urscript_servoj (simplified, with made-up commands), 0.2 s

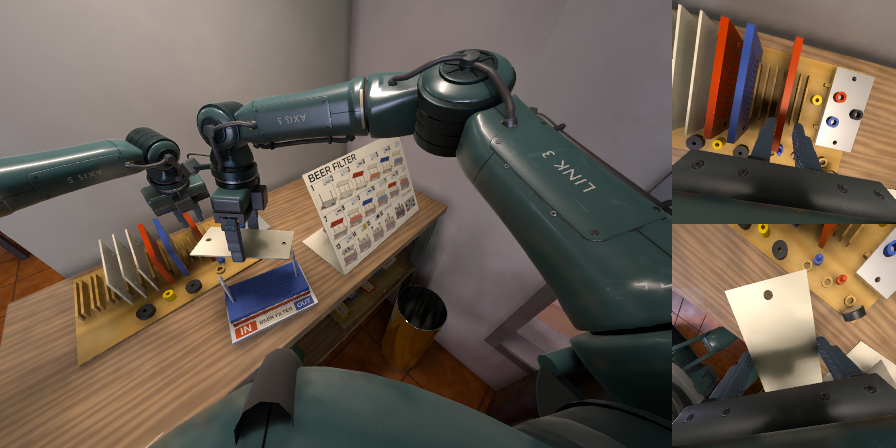R joints 108 -1 -107 72 -58 76 -13, 450 89 185, -12 12 -99, 97 -18 -14, 87. L joints 97 34 -104 73 -96 77 71, 609 248 130, 22 13 -97, 50 -86 0, 25. Torso joints 418. Base. Camera 111 -18 503, 73 -16 -67, -21 -98 0
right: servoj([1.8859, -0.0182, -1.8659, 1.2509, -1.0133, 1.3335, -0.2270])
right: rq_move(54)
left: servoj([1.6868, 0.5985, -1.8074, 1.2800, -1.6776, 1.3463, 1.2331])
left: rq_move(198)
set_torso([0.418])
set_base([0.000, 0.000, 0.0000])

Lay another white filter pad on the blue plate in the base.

right: servoj([1.9132, -0.0237, -1.8926, 1.3118, -1.0400, 1.3179, -0.3406])
right: rq_move(72)
left: servoj([1.6874, 0.5968, -1.8086, 1.2802, -1.6822, 1.3440, 1.2358])
set_base([0.000, 0.000, 0.0001])
